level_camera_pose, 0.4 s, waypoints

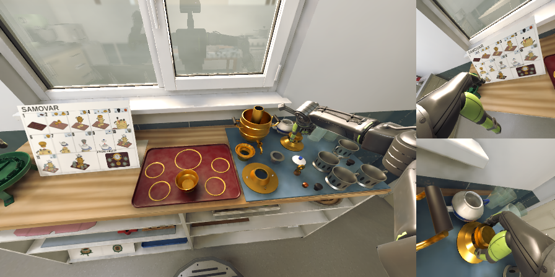R 444 483 546, 1 100 -1, 74 0 67, 59, tips 16 15 125, 23 89 128, 6 88 125, -9 40 59, -21 40 53. L -469 239 192, 0 100 -1, 56 -1 -83, 96, tips 15 12 123, 21 -106 124, 4 -106 125, -13 -107 122, -28 -104 102. Base. Head -6 42. Camera 544, 0 67 74, 100 0 0
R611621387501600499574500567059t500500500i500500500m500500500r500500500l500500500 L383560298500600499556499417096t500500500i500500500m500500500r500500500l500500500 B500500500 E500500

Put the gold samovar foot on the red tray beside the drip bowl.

R605613378501600500572499570044t500528493i499494501m500478496r499502498l500501499
